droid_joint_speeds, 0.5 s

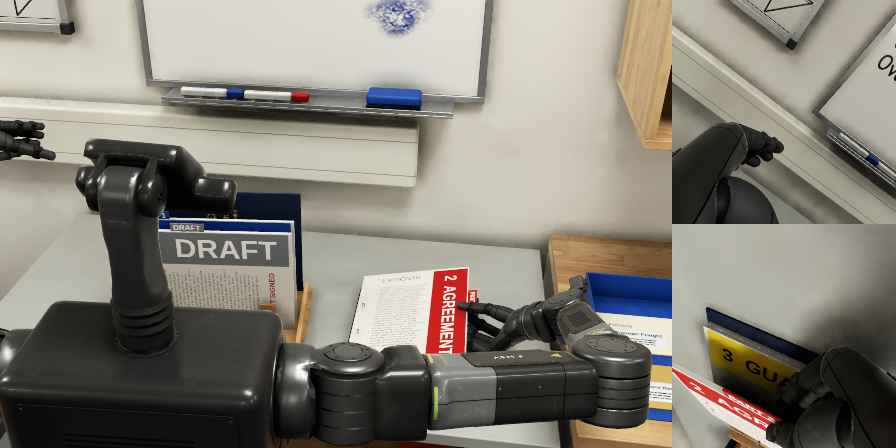R joints 75 79 -95 80 154 -47 82, 507 -401 951, 52 85 5, 13 -2 -99, 1, tips 15 38 125, 21 54 125, 4 54 125, -13 52 122, -28 49 109. L joints 46 45 11 107 65 -77 74, 527 339 1252, 50 -81 -30, -85 -52 -1, 96, tips 15 12 123, 21 -106 124, 4 -106 125, -13 -107 122, -28 -104 102. Torso joints 302. Base. Camera -687 -277 1823, 86 8 -50, 9 -100 -1

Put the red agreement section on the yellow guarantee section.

[0.37, -0.04, -0.13, 0.15, -0.96, -0.16, 0.99, 0.89, -0.002, -0.038, 0.008, 0.000, 0.026, 0.005, 0.000, 0.018, 0.001, -0.001, 0.022, 0.002, 0.000, 0.020, 0.001, 0.00, 0.00, 0.00, 0.00, 0.00, 0.00, 0.00, 0.00, 0.000, 0.000, 0.000, 0.000, 0.000, 0.000, 0.000, 0.000, 0.000, 0.000, 0.000, 0.000, 0.000, 0.000, 0.000, 0.000, 0.000, 0.000, 0.000]
